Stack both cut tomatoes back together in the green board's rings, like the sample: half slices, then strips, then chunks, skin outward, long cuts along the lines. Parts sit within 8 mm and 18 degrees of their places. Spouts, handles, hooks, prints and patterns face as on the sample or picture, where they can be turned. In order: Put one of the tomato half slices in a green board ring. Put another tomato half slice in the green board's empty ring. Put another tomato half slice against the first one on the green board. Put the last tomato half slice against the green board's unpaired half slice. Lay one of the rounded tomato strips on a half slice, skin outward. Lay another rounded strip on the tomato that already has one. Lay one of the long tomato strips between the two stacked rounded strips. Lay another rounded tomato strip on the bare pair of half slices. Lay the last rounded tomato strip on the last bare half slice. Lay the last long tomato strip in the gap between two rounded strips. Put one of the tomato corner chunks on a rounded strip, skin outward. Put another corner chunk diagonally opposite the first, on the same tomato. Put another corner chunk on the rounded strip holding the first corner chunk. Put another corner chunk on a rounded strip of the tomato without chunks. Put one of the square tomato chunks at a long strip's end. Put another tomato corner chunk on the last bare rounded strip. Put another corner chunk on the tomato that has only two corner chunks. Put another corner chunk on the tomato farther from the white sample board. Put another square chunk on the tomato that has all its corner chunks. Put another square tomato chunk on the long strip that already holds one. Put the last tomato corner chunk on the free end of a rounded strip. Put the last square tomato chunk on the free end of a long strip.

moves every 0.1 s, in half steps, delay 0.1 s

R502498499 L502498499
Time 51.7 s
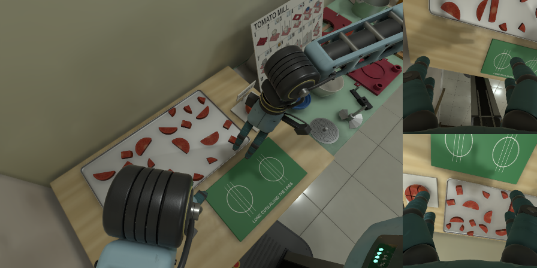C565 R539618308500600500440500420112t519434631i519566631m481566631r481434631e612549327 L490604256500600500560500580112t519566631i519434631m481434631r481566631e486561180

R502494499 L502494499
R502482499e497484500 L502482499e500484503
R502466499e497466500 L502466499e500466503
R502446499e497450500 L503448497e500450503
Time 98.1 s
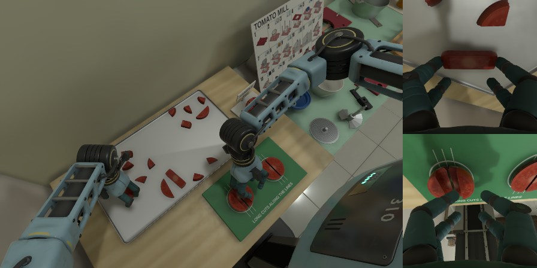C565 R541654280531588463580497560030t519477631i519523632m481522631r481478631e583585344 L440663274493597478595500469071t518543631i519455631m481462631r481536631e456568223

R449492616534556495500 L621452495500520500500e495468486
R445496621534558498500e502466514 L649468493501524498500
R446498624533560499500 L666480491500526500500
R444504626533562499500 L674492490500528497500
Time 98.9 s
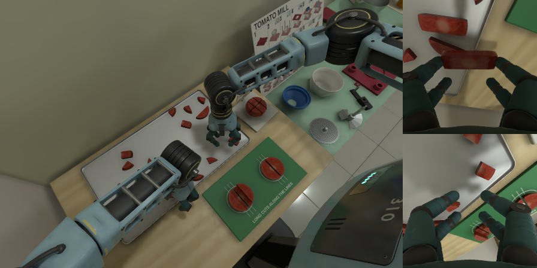C565 R523654319516597481598483495030t519477631i519523632m481522631r481478631e584576348 L484654273487597482584501445071t518543631i519455631m481462631r481535631e457563226

R444534623526564509500 L677512489498528499500
R446532620524562511500 L672510490498528499500
R448526614523560512500 L662510490501528498500
R457518595519550511500 L636506491501524498500
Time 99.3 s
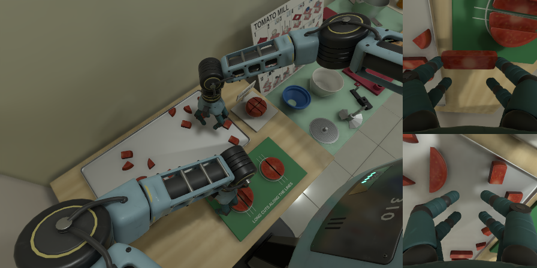C565 R512660342506600492588491454030t519477631i519523632m481522631r481478631e581578346 L515656271483597483572501431071t518543631i519455631m481462631r481535631e464569244

R468510573516540509500 L608502492501518498500
R482504544510524507500 L568500493
L534500495498506499500
R496500505503504502500 L512500497
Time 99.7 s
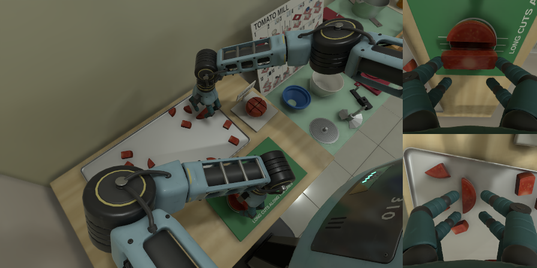C565 R506662354501600499577499436030t519477631i519523632m481522631r481478631e577579343 L532657271482597485565501424071t518543631i519455631m481462631r481535631e474575256

hold
L501500498501500498500
hold
hold
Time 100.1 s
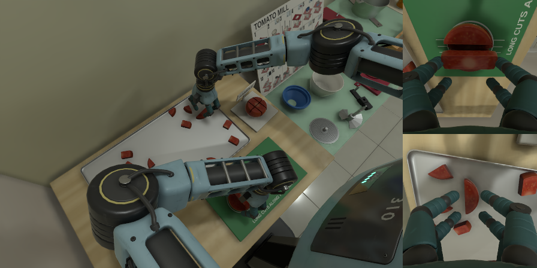C565 R506662354500600500576500435030t519477631i519523632m481522631r481478631e577579342 L533657271482597485565500424071t518543631i519455631m481462631r481535631e475576257

hold
hold
hold
R501498496 L500500497
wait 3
R501514498 L500512497
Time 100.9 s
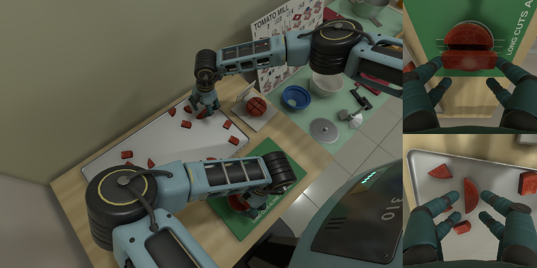C565 R506662354500600500576500435030t519477631i519523632m481522631r481478631e577579342 L532657270483597486565500424071t518543631i519455631m481462631r481535631e475576257

R503530500 L500524497
R504538498 L501528496
R502534497 L501526498
R502526497 L501520498
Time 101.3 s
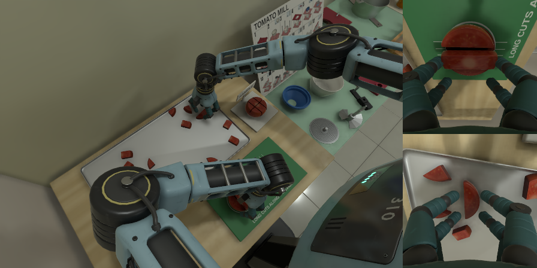C565 R506666354500600500576500435030t519477631i519523632m481522631r481478631e576581341 L532660270483597485565500424071t518543631i519455631m481462631r481535631e475577257

R501516498 L501514498
hold
hold
hold
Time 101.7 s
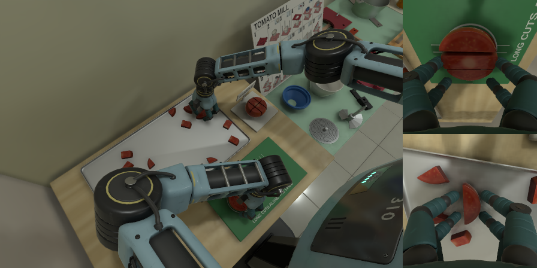C565 R506669354500600500576500435030t519477631i519523632m481522631r481478631e575583339 L532663270483597486565500424071t518543631i519455631m481462631r481535631e476578257

hold
Rt500506500i500494500m500495500r500505500 L501500498500498500500t500498500i500503500
Lt500500501i500501500
Rt500506500i500494500m500495500r500505500 Lt500502500i500498500m500498500r500502500
Rt500506500i500494500m500495500r500505500 Lt500504500i500496500m500495500r500505500
Rt500501499i500499499m500498500r500505500 L501496498t500506499i500493500m500490500r500513500
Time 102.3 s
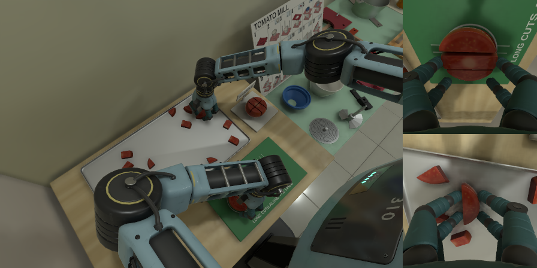C565 R506669354500600500576500435021t519482632i519519632m481518631r481482631e575583339 L532663270483597485565500424073t518544631i519455631m481462631r481535631e476579257

Rt500504498i500494497m500495498r500504498 L501492498t500505500i500495500
R503496500i500493497r500504498 L501476498t500501500i500499500
R503492500 L498462499500498500500i500502500r500504500
R501476498i500494499 L490456500500492500500i500503500
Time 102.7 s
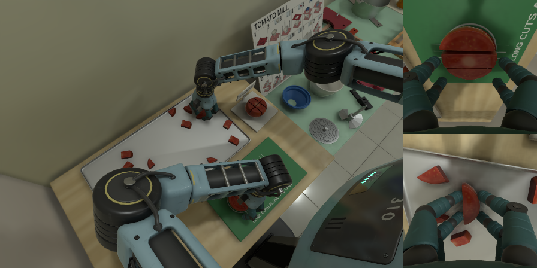C565 R506669354500600500576500435018t519484631i519518631m481517631r481483631e575583339 L532662270483597485565500424084t518549631i519449631m481454631r481546631e475578257

R504462495500498500500 L476460502501482498500
R516446485500490500500 L452468504500464497500
R537438470500478500500 L428478506499446494500
R569442444501458498500 L411486509498434493500
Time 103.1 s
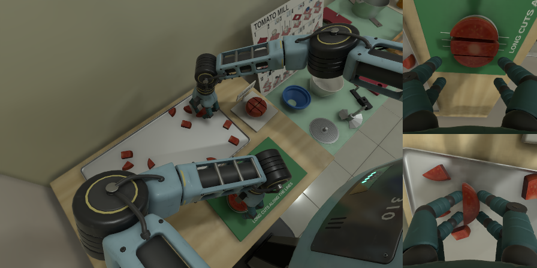C565 R506666354500600500576500436018t519484631i519518631m481517631r481483631e577580342 L530656271484598485570500428080t518548631i519452631m481453631r481548631e471574253

R598452421501440498500 L401494509496428495500
R624468403498424499500 L398498509492424497500
R638480391498416499500e600470539 L397504511491424498500
R644494385498412499500e593476529 L397510511488424499500
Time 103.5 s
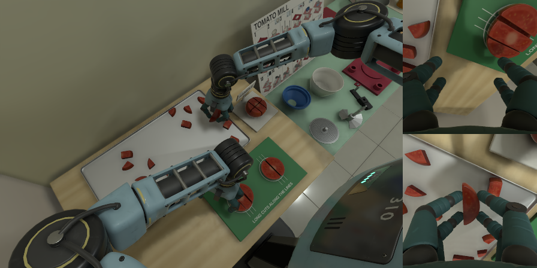C565 R519656343500600502592501461018t519484631i519518632m481517631r481483631e591574351 L514654272496598478593495463080t518548631i519452631m481453631r481548631e462571239

R646502384500412497500e580480519 L396516510488424499500
R644508383498410496500 L396522510486424499500
R643510384498410496500 L394524512483426503500
R639512386498414496500 L398524509480428503500
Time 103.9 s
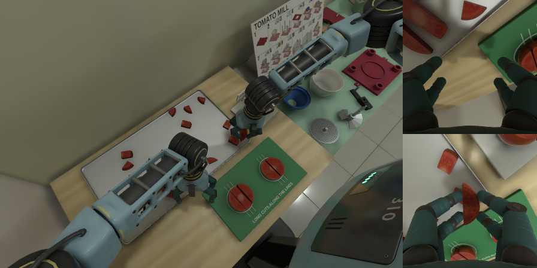C565 R543656325499600502600501510018t519484631i519518632m481517631r481483631e606570355 L497656274509596472600493507079t518548631i519452631m481453631r481548631e458571229

R633512394497418498500 L406522510479434505500
R612508409497432498500e531508498 L421514509482444504500
R588506428498446499500e518506499 L439508505486458505500
R554502453498468499500 L463504503492474504500
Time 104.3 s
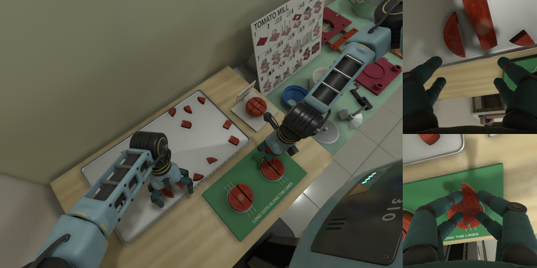C565 R562658310499600501587500549018t519484631i519518632m481517631r481483631e614571356 L483659276518593467591496541079t518548631i519452631m481453631r481548631e458573228

hold
R512500491
hold
hold
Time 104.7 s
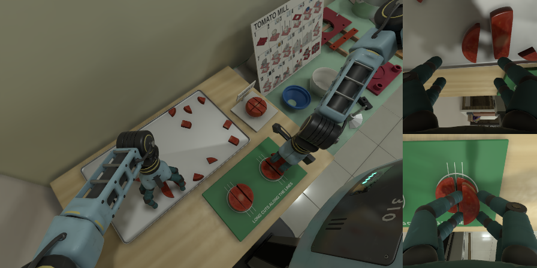C565 R571658302499600500577500564018t519484631i519518632m481517631r481483631e615572356 L476660276522591466584500555079t518548631i519452631m481453631r481548631e459573228

L501498498
hold
Lt500494500i500506500m500505500r500494500
R501502498500498500500 L501500498t500488500i500512500m500511500r500488500
R501504498 Lt500488500i500512500m500511500r500488500
R501506498 L501502498t500488500i500512500m500511500r500488500
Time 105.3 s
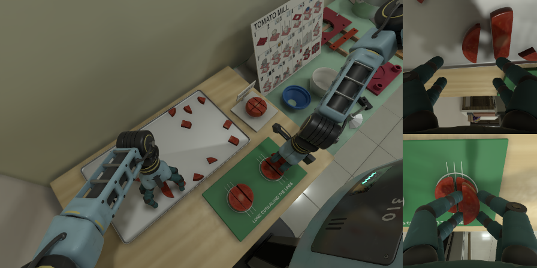C565 R571658302500600500576500564018t519484631i519518632m481517631r481483631e616572356 L476660276522591466584500554070t518543631i519456631m481456631r481544631e458573228

R501506498 L501502498t500488500i500512500m500512500r500488500
R501508498 L502502497501502498500t500488500i500512500m500512500r500488500
R501508498 L504504498t500495500i500506500m500511500r500494500
R501508498 L504514498t500496500i500505500m500506500r500495500
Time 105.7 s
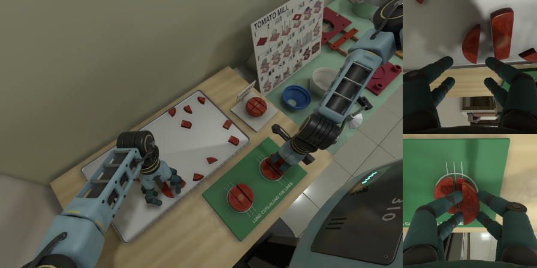C565 R571659302500600500576500565018t519484631i519518632m481517631r481483631e615572355 L476661276522591466584500554042t518528631i519470631m481469631r481530631e459573228

R501508498 L501524498t500497499i500504499m500503499r500496499
R501514498 L501530498t500496499i500505499m500503499r500494499
R501520498 L501528498t500498499i500503499m500504499r500497499
R501520498 L501522498t500498500i500504499m500506499r500496499
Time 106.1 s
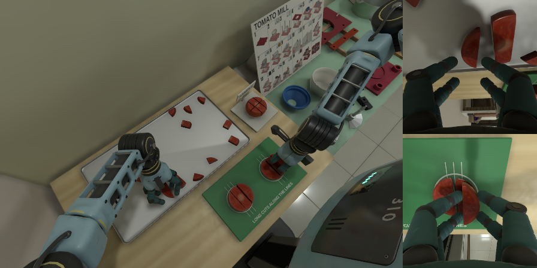C565 R571661302500600500576500565018t519484631i519518632m481517631r481483631e615573355 L476663276522591466584500554033t518524631i519475631m481475631r481525631e459575229

R501516498 L501514498t500501501i500500501m500500501r500501501
L501508498m500498501r500501501
hold
Lm500498500
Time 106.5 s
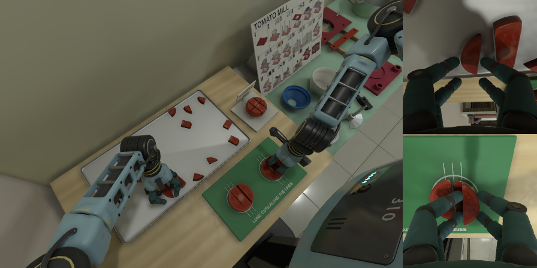C565 R571664302500600500576500565018t519484631i519518632m481517631r481483631e614575355 L476667276522591466584500554029t518522631i519478631m481479631r481522631e460577230

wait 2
Rt500501500i500497499m500498500r500502500 Lt500494500i500506500m500505500r500495500
R501500498500498500500t500501500i500501500m500501500r500501500 L501500498500498500500
Rt500498500i500502500m500502500r500498500 Lt500494500i500506500m500505500r500495500
Rt500496500i500504500m500504500r500496500 Li500506500m500505500r500494500
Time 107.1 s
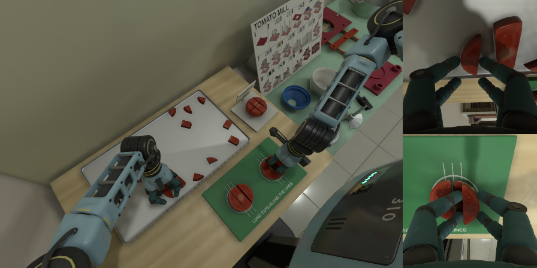C565 R571664302500600500576500565019t519483631i519518632m481518631r481482631e614575355 L476667276522591466584500554024t518519631i519480631m481479631r481521631e460577230

R501496498 Li500502500m500503500r500497500
R501492498m500502500r500498500 L501498498t500496499i500506498m500504499r500496499
R501476498 L501496498t500496498
R500462500502502501500 L501492498
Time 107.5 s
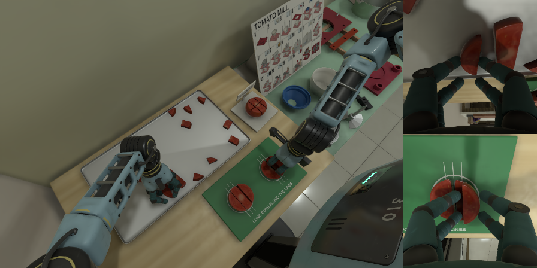C565 R571664302500600500575500566026t519479631i519522632m481521631r481479631e614575355 L476667276523591466584500554021t518518632i519481632m481484631r481516631e460577230

R488456506502512501500i500499499 L501478498r500499499
R472460514500526503500r500499500 L506462499
R443468533499552504500 L517448500
R419478549498574506500e486492502 L536440505
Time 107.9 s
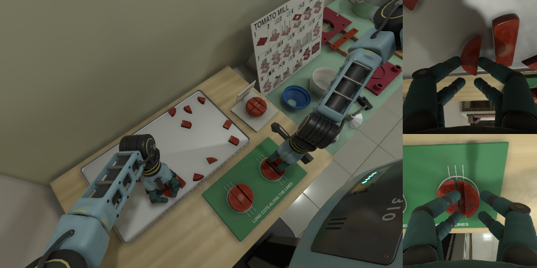C565 R569657303499600501579500561026t519479631i519521631m481521631r481479631e615572356 L476664276523591466584500554021t518518631i519481632m481485630r481514630e459576229

R401486563497592508500e477498501 L567444510500498500500e497474508
R394492573496602509500e471502499 L596454514500496500500
R392496579494608511500 L620470516499494502500
R394498583494610511500 L633482519500494500500
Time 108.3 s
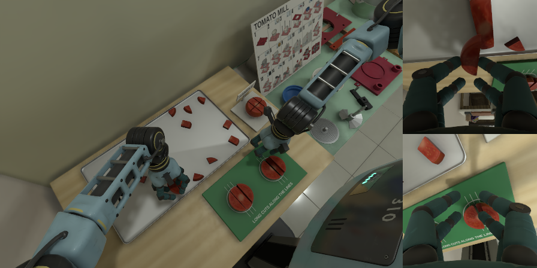C565 R554655313496600500598504519026t519479631i519521631m481521631r481478631e612571356 L485656278522592467583500555021t518518631i519481632m481485630r481514630e458571229

R397500585493610512500 L637490519498492499500
R401502591493610512500 L639496521
R403506595490608513500 L639500521500494500500
R407510598489608512500 L640504519500494500500
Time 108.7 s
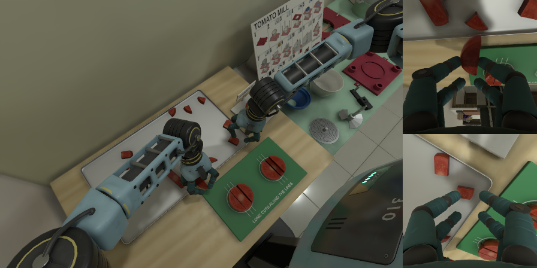C565 R536655327491600500590508458026t519479631i519521631m481521631r481478631e608574355 L507653282523591467581501558021t518518631i519481632m481485630r481514630e462573237

R411514601488608513500 L642506520501492498500
R414518603486608512500e452522484 L642508520501492498500
R418518608485608514500 L642508520501492498500
R421518611483608513500 L639510521
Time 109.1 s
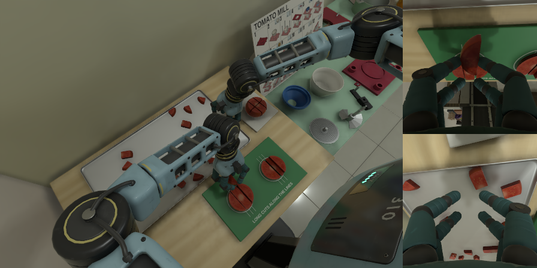C565 R521657343486599500549507413026t519479631i519521631m481521631r481478631e601578353 L530654285524591467579501561021t518518631i519481632m481485630r481514630e469578249

R428516611483606513500 L635508520501494498500
R436514607483600513500 L629506518501494498500
R448510591486584509500 L608504515501494498500
R460506570490566507500 L583502509
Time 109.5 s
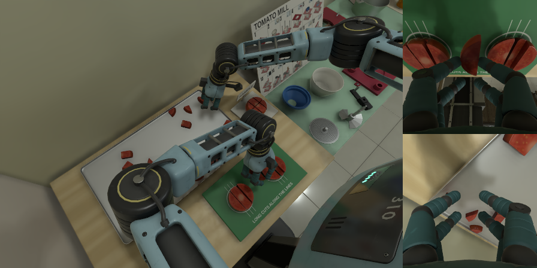C565 R508660362480598500491498400026t519479631i519521631m481521631r481478631e591582349 L552656289525591468577501564021t518518631i519481632m481485630r481514630e482583261

R476502542494542505500 L551500505
hold
hold
R500500500
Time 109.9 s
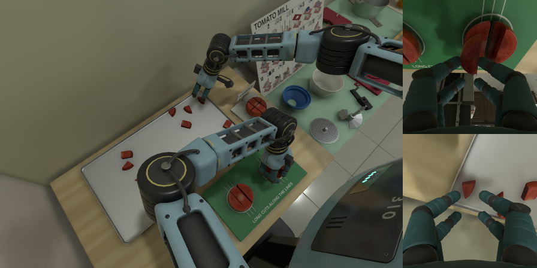C565 R503661371477597501462492408026t519479631i519521631m481521631r481478631e584583345 L563656291526591469576501565021t518518631i519481632m481485630r481514630e489584265

hold
hold
L500510497
L498522496
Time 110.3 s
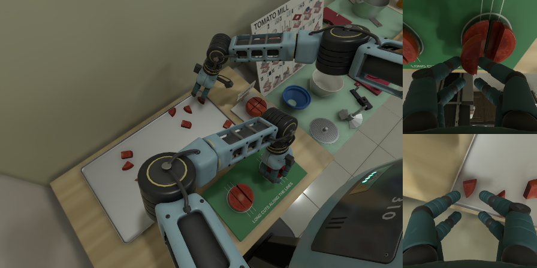C565 R503661372476597501462492408026t519479631i519521631m481521631r481478631e584583345 L563656291526591469576500565021t518518631i519481632m481485630r481514630e489585265

L498528496
L500526497
L500520497
L500514497
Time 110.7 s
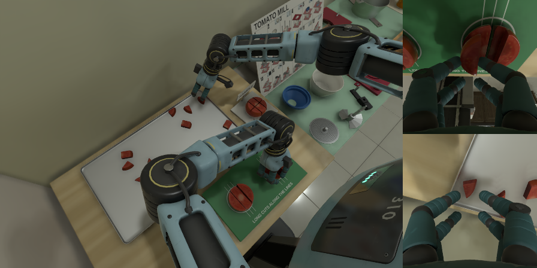C565 R503661372476597502462492408026t519479631i519521631m481521631r481478631e584583345 L563660291526591469576500565021t518518631i519481632m481485630r481514630e490586265

hold
hold
hold
hold
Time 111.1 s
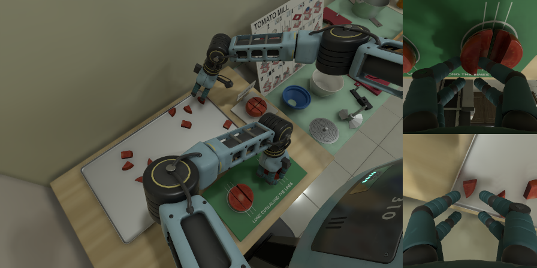C565 R503661372476597502462492408026t519479631i519521631m481521631r481478631e584583345 L563662290526591469576500565021t518518631i519481632m481485630r481514630e490587265

Lt500499500i500503499
Lt500501500i500501500
Lt500502500i500498500m500498500r500502500
Lt500504500i500495500m500495500r500505500
L500496497t500510500i500489500m500487501r500512501
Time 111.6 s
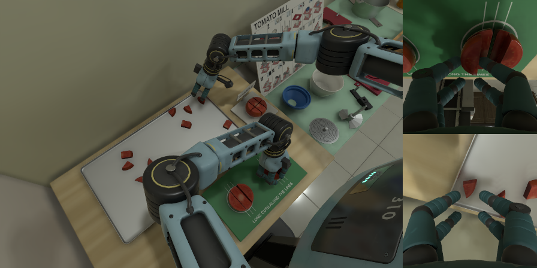C565 R503661372476597502462492408026t519479631i519521631m481521631r481478631e584583345 L563662290526591469576500565023t518520631i519480632m481485630r481515630e490587265

L500490497t500513500i500486499m500484501r500516501
L500476497i500490499r500514501
L497462498m500491500
L481456496504508501500
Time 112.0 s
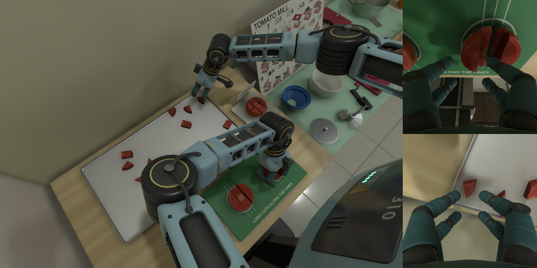C565 R503661372476597502462492408026t519479631i519521631m481521631r481478631e584583345 L563660290526591469576500565048t518532631i519468631m481470631r481530631e490586265

L456460495510520500500
L414468491518538496500
L376478490525556496500r500501500e418452452
L345486487530570497500
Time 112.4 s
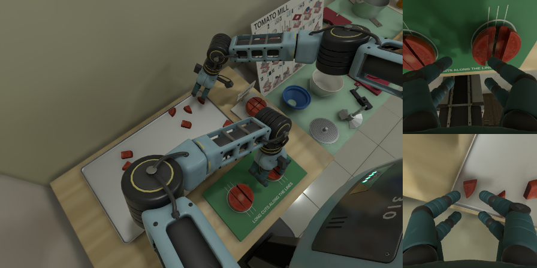C565 R503661372476597502462492408026t519479631i519521631m481521631r481478631e584583345 L554654290523593472584495554050t518533631i519467631m481467631r481532631e484582263

L329494486531580498500
L323504484530584500500
L320514484528586503500
L320526484525588506500
